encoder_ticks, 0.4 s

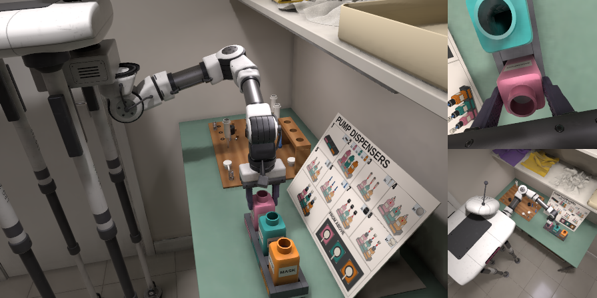R joints -10 103 97 107 79 79 -6, 589 -334 106, 0 0 -100, -100 1 0, 57. Torso joints 679. Base. Camera 406 -1011 703, 11 85 -52, 98 -17 -6
1940,3223,3152,3271,2952,2952,1984,57,679,0,0,2048

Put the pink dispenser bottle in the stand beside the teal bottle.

1939,3224,3151,3272,2952,2952,1982,72,679,0,0,2048
